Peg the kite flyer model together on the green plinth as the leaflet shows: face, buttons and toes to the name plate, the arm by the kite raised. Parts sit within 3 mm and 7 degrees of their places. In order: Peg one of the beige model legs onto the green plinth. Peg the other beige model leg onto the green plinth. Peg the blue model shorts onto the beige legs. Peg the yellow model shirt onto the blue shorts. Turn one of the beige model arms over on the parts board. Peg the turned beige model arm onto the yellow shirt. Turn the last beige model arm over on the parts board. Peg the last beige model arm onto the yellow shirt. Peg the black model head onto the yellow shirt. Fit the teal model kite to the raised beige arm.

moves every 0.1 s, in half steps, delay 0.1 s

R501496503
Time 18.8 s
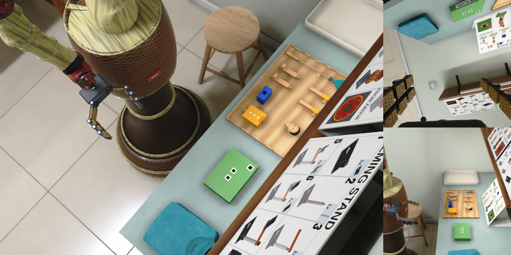C565 R403806396565519426576475560132e347690432

B504503500
B512510500
B522518500
B528524500
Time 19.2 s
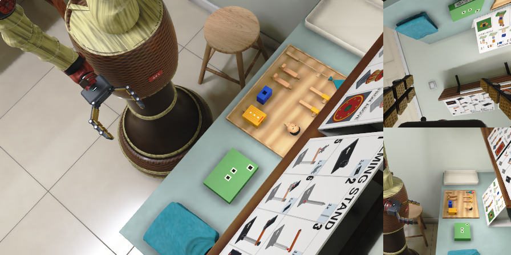C565 R407806395565519426576475560132e353690430

B528524500
B521518500
B510509500
hold
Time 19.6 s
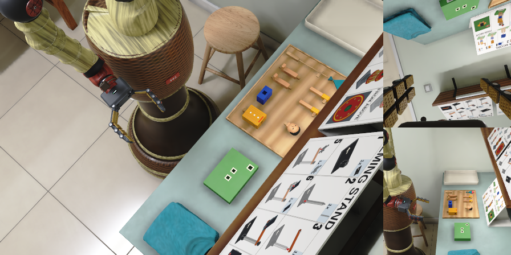C565 R422806391564520426576476560132e364690428

hold
hold
hold
R512500499
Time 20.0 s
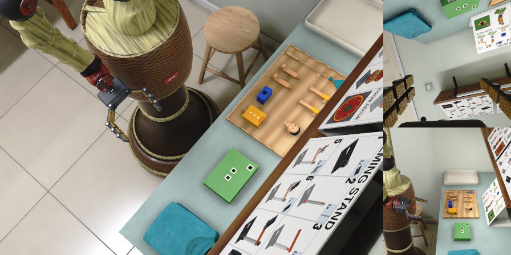C565 R419806392565519426576475560132e364690428

hold
hold
hold
hold
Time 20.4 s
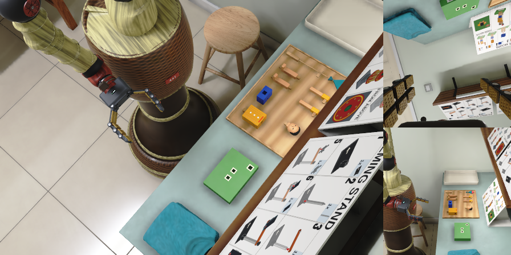C565 R419806392565519426576475560132e364690428

hold
R512498504500494500460
R523500507497488501460
R544502511496478503460
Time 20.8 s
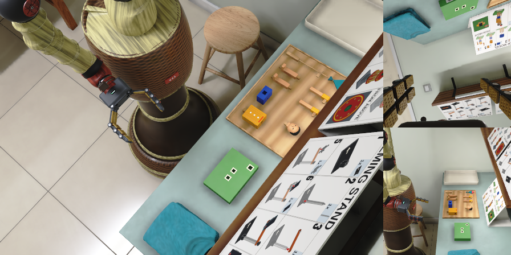C565 R422806392567519429574476563132e365690427

R563504517496468503500
R584506520494454504500
R597510525493446505460
R602512529493442505460
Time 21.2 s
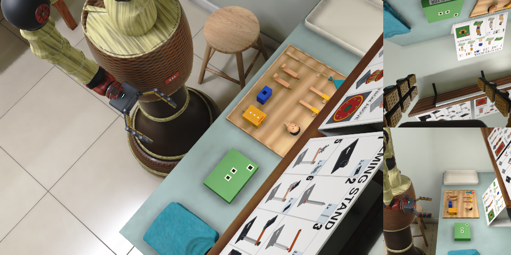C565 R438808395585519451552480583117e374691420

R598512536493442505460
R594516545492440507460
R589518550490440506460
R583520553489440508460
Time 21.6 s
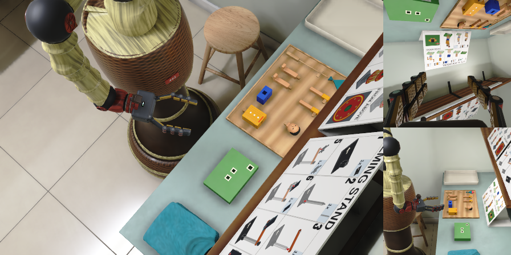C565 R458812403597521489513487598080e390693411

R579522556489442508460
R572524557488442510467
R566526560488440510500
R561528560487440509500
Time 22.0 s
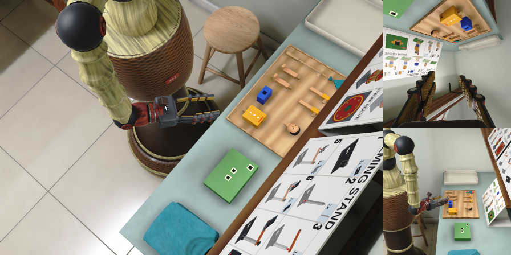C565 R474818415592527529472495596044e409694407

R558530559485442508500
R552530558484442510500
R549530554482442509500
R545532552482442509500
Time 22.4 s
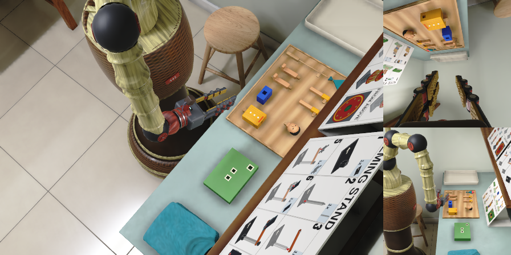C565 R485825426571537560435501576038e430696407

R544534549480442508500
R543532544478444507500
R542532541477444506500
R544532538478444504500
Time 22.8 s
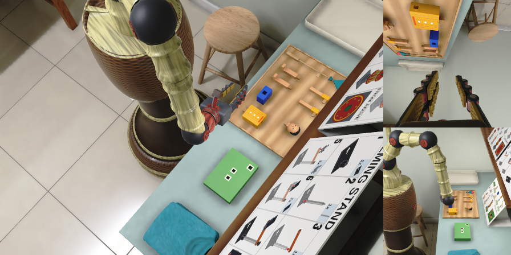C565 R494832436539551577409506542038e450697412

R544532536476446503500
R548530533474446503500
R551530533475446501500
R559528530474446498500
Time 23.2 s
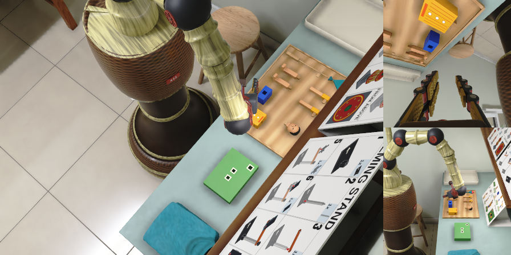C565 R505840443506564576400508501038e469699423

R562526529472446497500
R567522532471446494500
R570518534471448494500
R573516537472450493500
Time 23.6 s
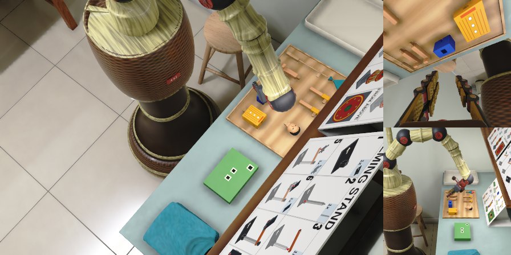C565 R519846450480578559408506461038e486701439

R579512538473452491500
R580514541476452490500
R578518540477456488500
R561532531482466491500
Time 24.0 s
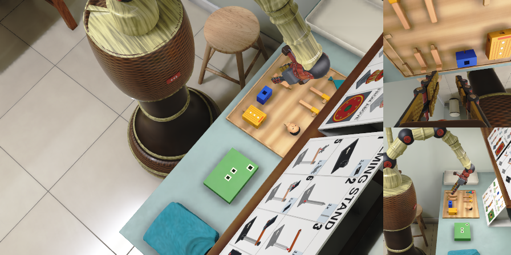C565 R536850458469588535427502431038e497703456

R535546520488480494500
R514544507496490495500
R500530500
R496514498
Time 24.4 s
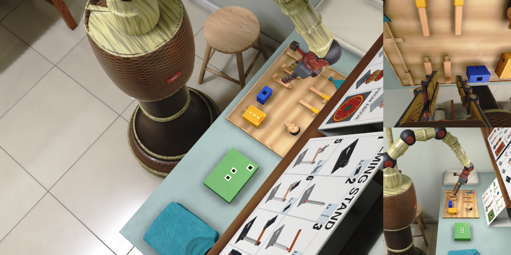C565 R541859460468591527435500424038e502711460

hold
hold
hold
hold
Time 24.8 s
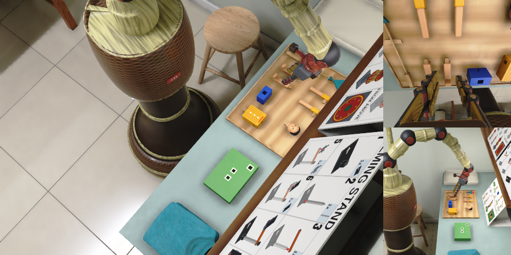C565 R541859461468591528435500424038e502711460

hold
R496494500
hold
R496494500
hold
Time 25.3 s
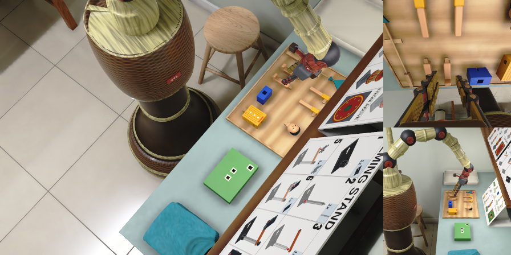C565 R541859460468591528435501424038e502711460

hold
R494504504
R493512505
R488528510501500503500
R488538510
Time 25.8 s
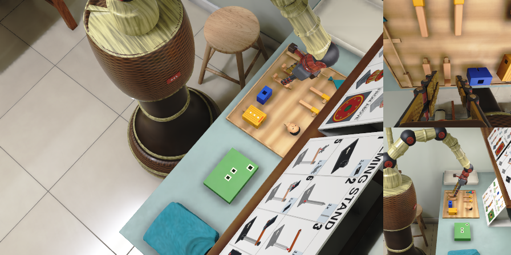C565 R540861461468591528435500424038e503713460

R487544507501500503500
R494540504
R496530503
R497518501501500498474
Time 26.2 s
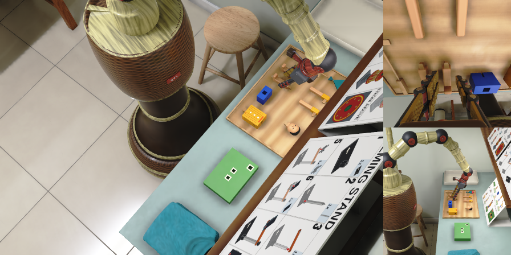C565 R538871462466590528435499424038e505721460

R498506499
R496502500
hold
hold
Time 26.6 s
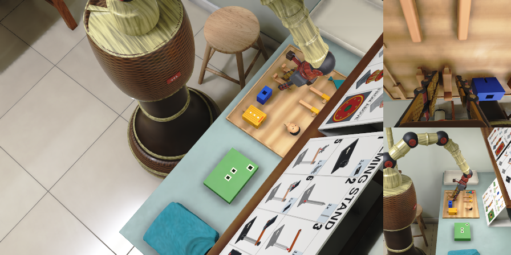C565 R538873462467590529435500424032e505722460

hold
hold
R497486501
R497472501
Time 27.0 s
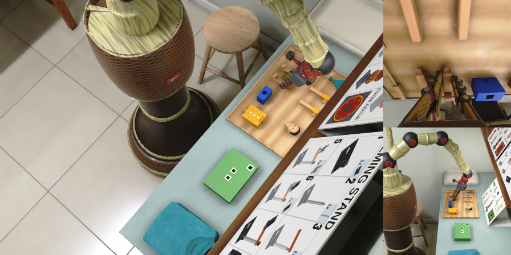C565 R538873462467590529435500424019e505721460

R497450501500500500490
R495432497498500499500
R482422478489498495500
R466424456478496491500
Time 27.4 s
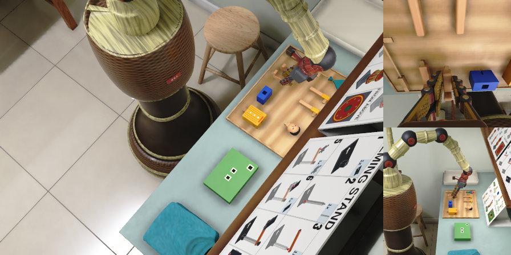C565 R538862462468591527435500424019e501709461

R449446433472496484500
R437470416470498476500
R431482407473500469500
R430482404479500462500
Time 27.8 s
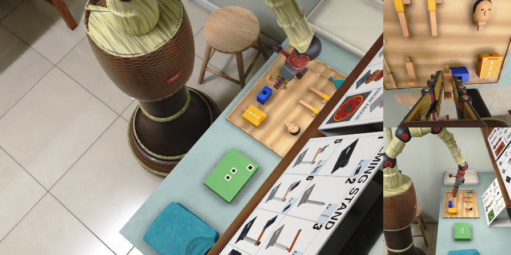C565 R527853447482598509436495424019e488692458

R428482403478500460500
R429484406475500460500
R441484421476500468500
R455486439481500475500
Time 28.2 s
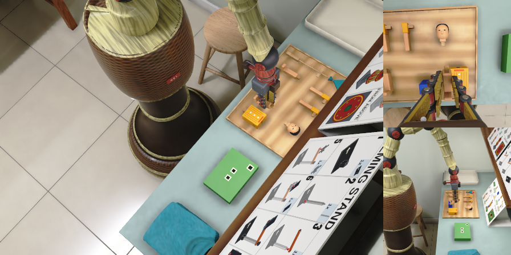C565 R513850427510599493435502424019e471683451

R464488448484500478500
R461490444482500478500
R448486426472502475500
R434482413464506473500
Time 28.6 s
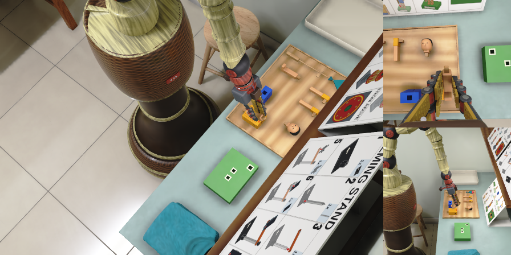C565 R506848416527595481436503424019e460683448

R425480404457508474500
R426482399455510475500
R426482399456508471500
R428482403464504466500
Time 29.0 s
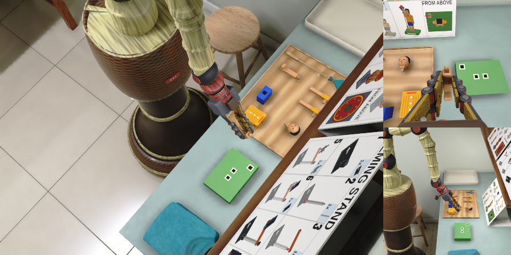C565 R492845396543578455432495427019e448689440

R431482411471498460500
R438488419475492460500
R446504434480490465500
R458522450482492473500
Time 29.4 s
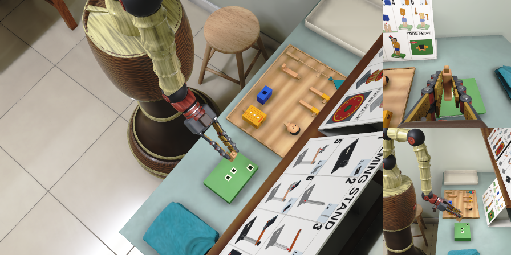C565 R480842378562554444433499426019e430703424

R474540471488498485500
R488552489494500495500
R496544498
R499530502
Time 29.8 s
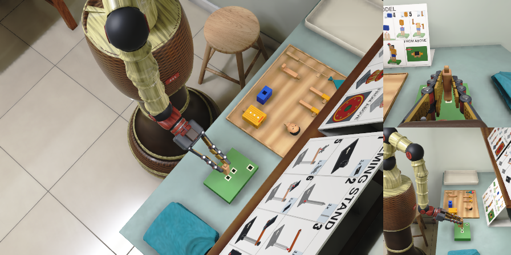C565 R475852373569543442435501424019e426718417

R498512504
hold
hold
R500498500
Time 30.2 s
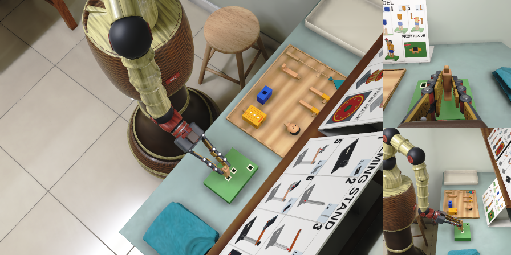C565 R475854373569544442435501424019e426719417

hold
R500500500
R501502498
R503506499
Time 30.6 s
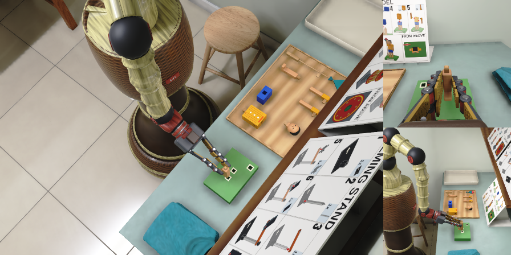C565 R475855372569544442435501424019e426720416

R503508499
R502508501
R502508501
R500508500498502499500
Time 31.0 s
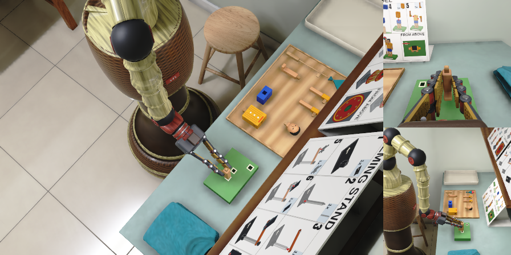C565 R476857372569544442435501424019e427722416

R499508502
R498508504
R499510502
R500508500500500500500
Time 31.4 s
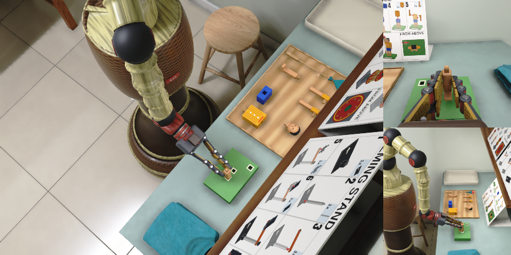C565 R476859372568543441435501424019e427725415

R500504500
R500502500
R500502500
R500502500
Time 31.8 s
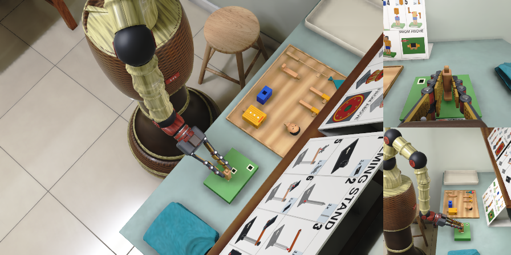C565 R476861372569543441435501424019e428726415

hold
hold
R499498502
hold
hold
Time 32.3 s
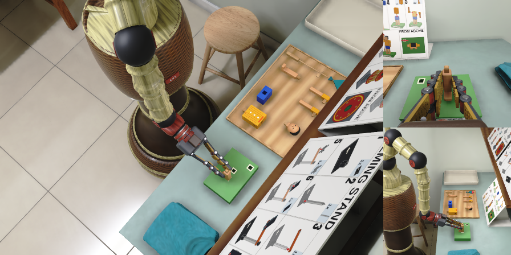C565 R476861372569543441435501424019e428726415

hold
R499496502
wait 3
R499496502500500500512
hold
hold
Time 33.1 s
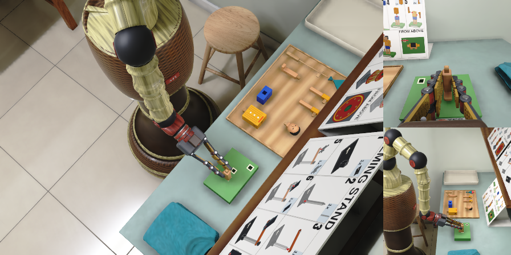C565 R476861372568543441435501424019e428726415

hold
hold
hold
hold
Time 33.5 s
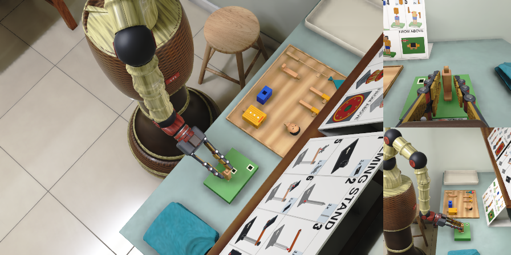C565 R476861372568543441435501424031e428726415

R492496507
R485492512
R472482524
R464472531
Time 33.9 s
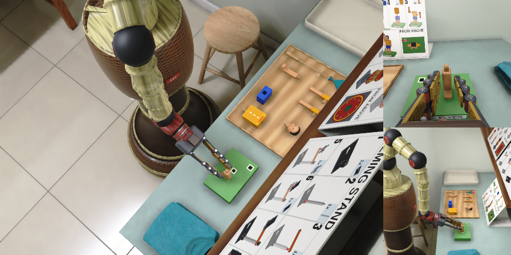C565 R474860374568543441435501424031e425725415

R462458535
R469448534502500501513
R499448547507504513500
R530458565514508525500
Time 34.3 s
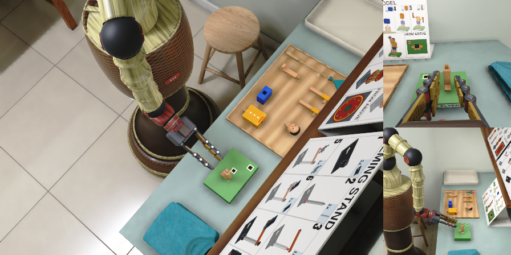C565 R467852381568545442434501425031e422713420

R558476576518508531500
R567494576519508534500
R569502576523506534500
R575502583529500531500
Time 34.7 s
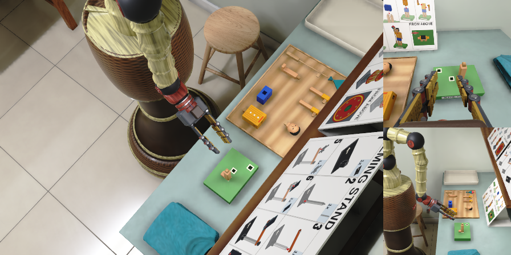C565 R478848395551566445430494428044e444696436

R580502590535494529500
R583502594540492527500
R583502594540492527500
R581502593539492529500
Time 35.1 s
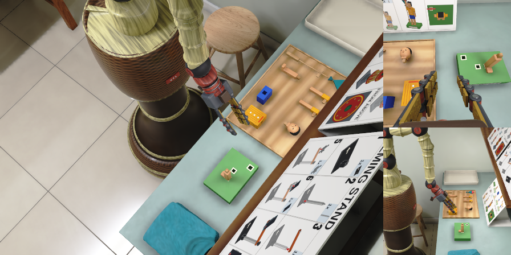C565 R495849414537586465433498425044e458685450

R575502585537494528500
R566500569530498524500
R554500561525498522500
R555500564522498523500
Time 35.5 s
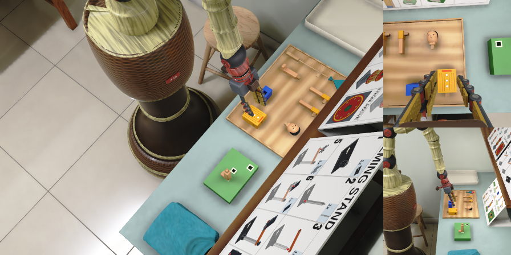C565 R509851430520597487435503424044e470683455

R569498576521498529500
R580498585519500534500
R582500591516500539500
R581502588511498539500
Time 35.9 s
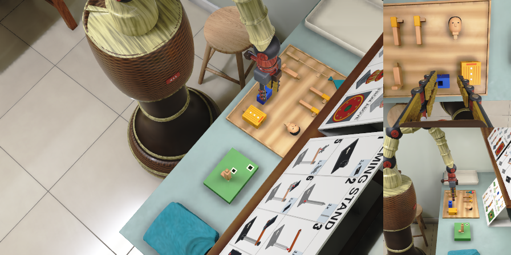C565 R523851446497600501435499424044e484688463

R581502588513498536500
R576502584520500531500
R567504576534504522500
R556514562537506515500
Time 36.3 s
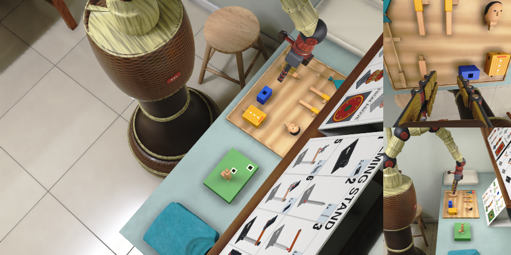C565 R540852465472595512437491423044e499702469

R537532541528506507500
R521546524514504503500
R506542510506502501500
R501528503
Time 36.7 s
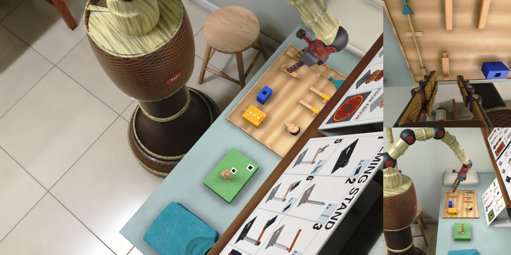C565 R548859473466590528435500424044e506715468

hold
hold
hold
hold
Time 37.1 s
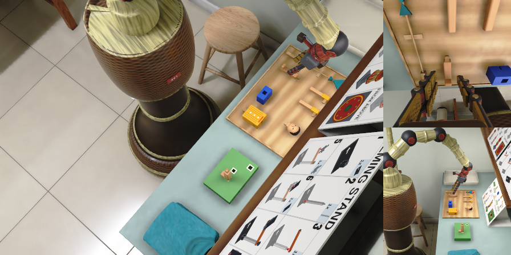C565 R548862473467590529435500424044e506717467

R496508500
R496520500
R496534500
R498540499499500497468
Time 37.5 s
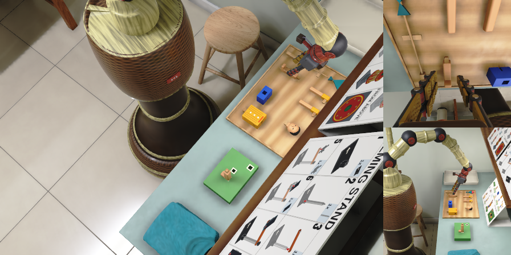C565 R547865473467590529435500424044e507720467

R496538500
R495526502
R497510501
R497500501500500500500
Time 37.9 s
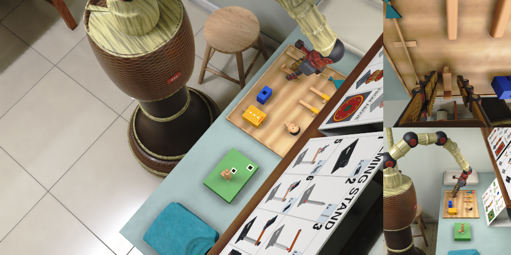C565 R547873473467590529435501424037e508725467

hold
hold
hold
R498486499
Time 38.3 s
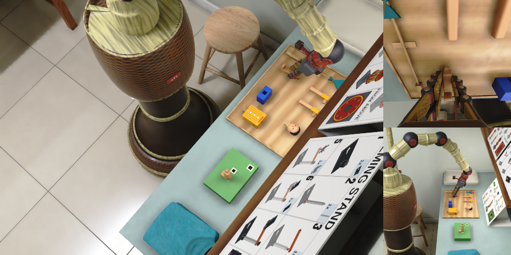C565 R547873473467590529435500424019e508725467

R498472499
R498448499498500499490
R495430497498498499500
R483422480489496495500
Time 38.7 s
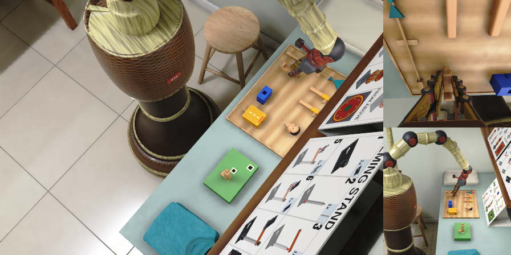C565 R547866472468590528435500424019e506717467

R467428459478496491500
R451448437469496482500
R440470420465496476500
R434482413471500465500
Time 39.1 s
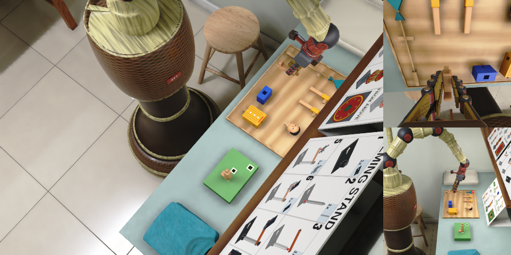C565 R540854462477597512437494423019e495698468

R437484412478502455500
R441486414482500452500
R443486422481500454500
R456488442482500464500e452480476
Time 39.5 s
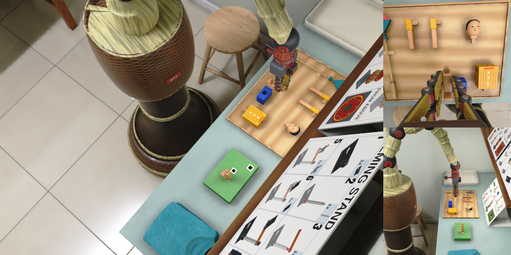C565 R528852444508600497436503424019e479686461

R470490462486498475500
R479492471489498481500
R480492469488500483500
R475492469488500483500
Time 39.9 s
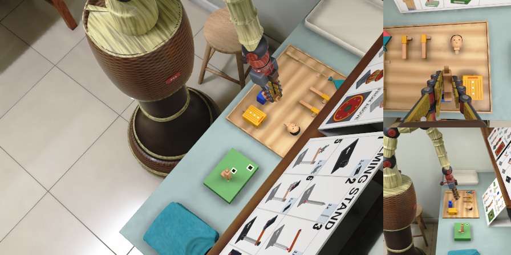C565 R523850436526596488437507423019e469685460

R474490467487500482500
R474492467487500482500
R475492465484500483500
R474494467481502484500
